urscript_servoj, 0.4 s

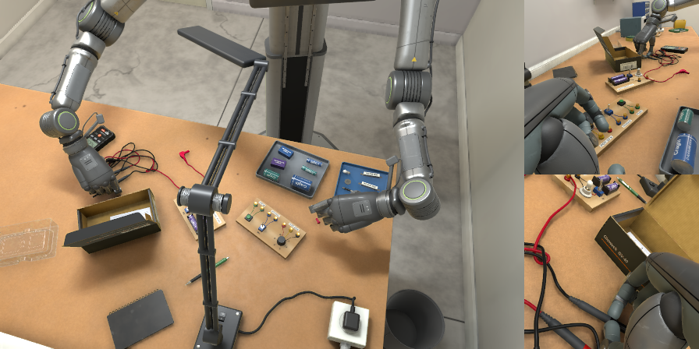R joints -4 55 76 85 -57 -59, 453 -641 -1, -4 -3 -100, 82 57 -6, 0, tips 20 45 128, 23 65 130, 8 54 75, -12 51 67, -26 49 61. L joints 41 -1 55 59 -94 -50, 620 -20 94, -45 -29 -85, -27 95 -18, 27, tips 19 -24 128, 19 -87 130, 8 -52 88, -12 -48 78, -26 -47 71. Torso joints 942. Camera 1065 -216 960, -54 3 -84, 8 100 -1
servoj([-0.0785, 0.9516, 1.3334, 1.4890, -0.9938, -1.0359]) # right
rq_move(255) # right
set_thumb([0.020, 0.045, 0.128]) # right
set_index([0.023, 0.065, 0.130]) # right
set_middle([0.008, 0.054, 0.075]) # right
set_ring([-0.012, 0.051, 0.067]) # right
set_little([-0.026, 0.049, 0.061]) # right
servoj([0.7230, -0.0151, 0.9665, 1.0332, -1.6387, -0.8687]) # left
rq_move(194) # left
set_thumb([0.019, -0.024, 0.128]) # left
set_index([0.019, -0.087, 0.130]) # left
set_middle([0.008, -0.052, 0.088]) # left
set_ring([-0.012, -0.048, 0.078]) # left
set_little([-0.026, -0.047, 0.071]) # left
set_torso([0.942])

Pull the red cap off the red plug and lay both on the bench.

servoj([-0.0749, 0.9475, 1.3260, 1.4897, -0.9978, -1.0469]) # right
set_thumb([0.020, 0.042, 0.127]) # right
set_index([0.022, 0.068, 0.129]) # right
set_middle([0.008, 0.053, 0.075]) # right
set_ring([-0.012, 0.051, 0.068]) # right
set_little([-0.025, 0.049, 0.062]) # right
servoj([0.7235, -0.0151, 0.9651, 1.0334, -1.6384, -0.8691]) # left
rq_move(193) # left
set_index([0.020, -0.087, 0.130]) # left
set_ring([-0.012, -0.047, 0.077]) # left
set_little([-0.025, -0.046, 0.070]) # left
